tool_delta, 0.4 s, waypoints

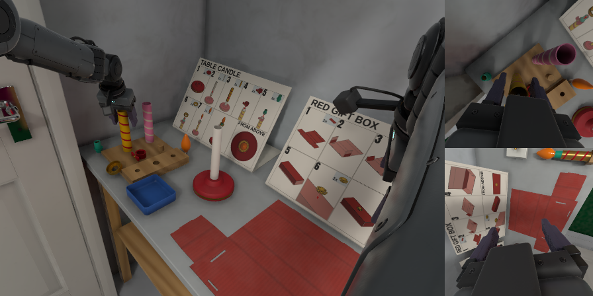R 264 243 293, 21 94 26, -43 33 -84, 94. L -291 417 778, 2 94 35, 100 0 -8, 52. Base. Camera 540, 4 54 84, 100 -7 0

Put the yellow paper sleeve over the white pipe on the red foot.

R500500500 L500500501500500500475 B500500500
